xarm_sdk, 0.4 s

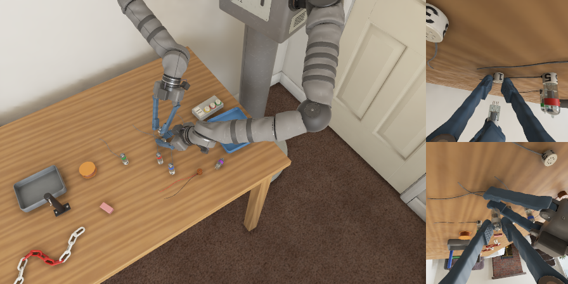R 585 20 98, 59 18 -79, -29 96 0, 17. L 586 19 25, 22 -73 -64, 96 29 0, 18. Camera 923 631 1030, -38 -39 -84, -70 71 -1
right.set_servo_cartesian([585.3, 20.2, 97.6, 180.0, 37.9, -163.3])
right.set_gripper_position(116)
left.set_servo_cartesian([586.1, 19.0, 24.9, 179.7, 50.1, 106.5])
left.set_gripper_position(123)

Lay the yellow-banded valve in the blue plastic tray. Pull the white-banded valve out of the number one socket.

right.set_servo_cartesian([557.9, 32.3, 131.7, 174.0, 27.4, -175.0])
right.set_gripper_position(1)
left.set_servo_cartesian([586.2, 19.2, 24.8, 179.7, 50.0, 106.5])
left.set_gripper_position(255)
